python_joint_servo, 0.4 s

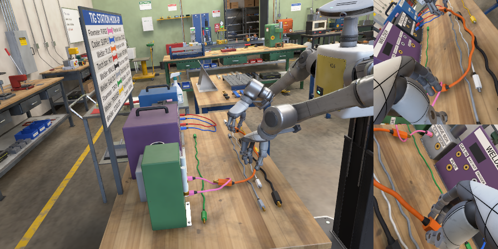R joints 27 42 -45 141 21 -95 37, 504 -161 108, 10 -18 -98, 87 49 0, 20, tips 16 32 134, 26 68 135, 7 69 135, -11 47 60. L joints 84 88 -103 132 79 -25 -9, 537 277 150, 16 8 -98, -34 94 1, 38, tips 14 -23 134, 26 -77 135, 7 -78 136, -11 -43 71. Torso joints 798. Base. Camera 774 1116 650, -1 -93 -36, -99 5 -9
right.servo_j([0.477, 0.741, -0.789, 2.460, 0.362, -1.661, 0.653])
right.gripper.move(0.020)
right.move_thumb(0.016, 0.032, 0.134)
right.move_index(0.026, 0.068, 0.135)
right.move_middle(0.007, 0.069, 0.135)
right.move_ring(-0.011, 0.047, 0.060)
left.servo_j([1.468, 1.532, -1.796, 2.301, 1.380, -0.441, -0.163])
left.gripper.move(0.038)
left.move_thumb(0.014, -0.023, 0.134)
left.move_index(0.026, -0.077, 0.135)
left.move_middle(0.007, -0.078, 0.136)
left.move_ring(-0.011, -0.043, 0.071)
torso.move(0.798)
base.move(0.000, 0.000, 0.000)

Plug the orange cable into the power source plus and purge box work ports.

right.servo_j([0.437, 0.784, -0.757, 2.492, 0.372, -1.652, 0.654])
right.gripper.move(0.005)
right.move_thumb(0.013, 0.058, 0.124)
right.move_index(0.024, 0.055, 0.131)
right.move_middle(0.006, 0.058, 0.131)
left.servo_j([1.422, 1.556, -1.767, 2.338, 1.159, -0.449, 0.068])
left.gripper.move(0.039)
left.move_index(0.026, -0.078, 0.136)
